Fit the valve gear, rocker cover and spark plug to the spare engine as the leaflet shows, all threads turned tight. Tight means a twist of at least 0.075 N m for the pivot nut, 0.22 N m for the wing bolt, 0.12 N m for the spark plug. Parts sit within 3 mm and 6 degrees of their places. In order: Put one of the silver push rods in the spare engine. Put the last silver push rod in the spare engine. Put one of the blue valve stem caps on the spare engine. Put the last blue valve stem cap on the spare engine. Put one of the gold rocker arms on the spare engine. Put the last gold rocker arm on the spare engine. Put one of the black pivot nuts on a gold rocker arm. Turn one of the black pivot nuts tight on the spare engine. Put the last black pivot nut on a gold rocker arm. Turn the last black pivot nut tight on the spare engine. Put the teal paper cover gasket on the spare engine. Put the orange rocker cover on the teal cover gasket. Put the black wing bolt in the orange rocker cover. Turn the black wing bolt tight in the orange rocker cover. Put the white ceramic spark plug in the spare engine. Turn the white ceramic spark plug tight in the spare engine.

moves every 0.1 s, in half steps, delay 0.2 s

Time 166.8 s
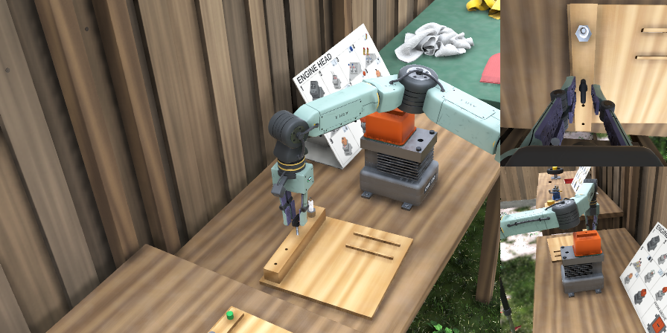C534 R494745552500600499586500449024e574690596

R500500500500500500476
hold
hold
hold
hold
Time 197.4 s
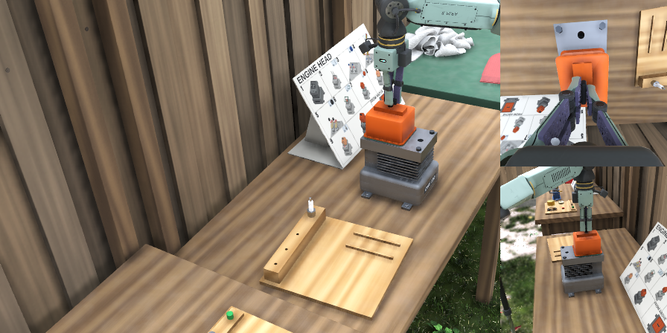C534 R562702610500600500429500430007e649664603

R499500504500616500500e500502500
R499500504500618500500e501496498
R499500504500618500500e500500500
R499500504502618501500e501498498
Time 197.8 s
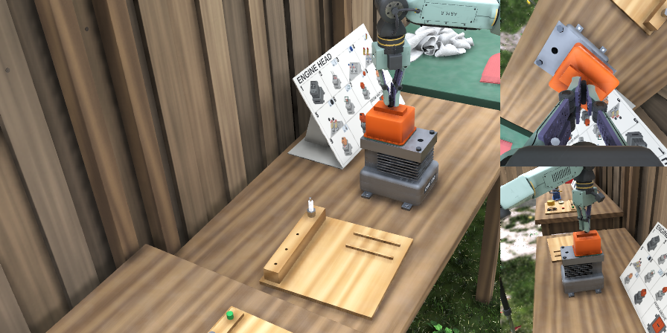C534 R562702610500600500400500505007e649664603

R499500502500616500500e501498498
R501500503500604500500
R501500503500582500500
R501500503500554500500e503480486
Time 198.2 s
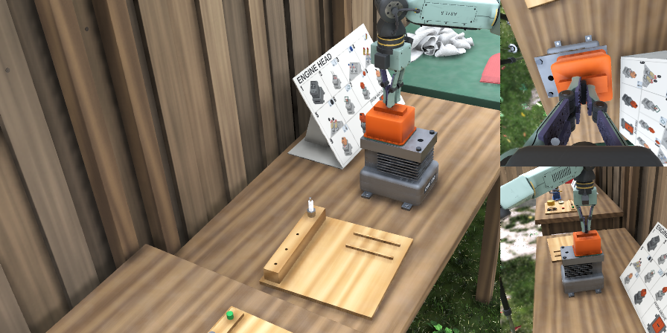C534 R562702610500600500437500578007e649663603

R501500503500526500500
hold
hold
R501500503500500500537
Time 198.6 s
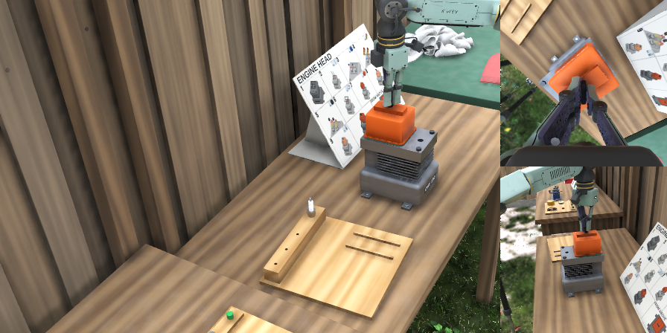C534 R562702610500600499474501596007e650660600

hold
hold
hold
hold
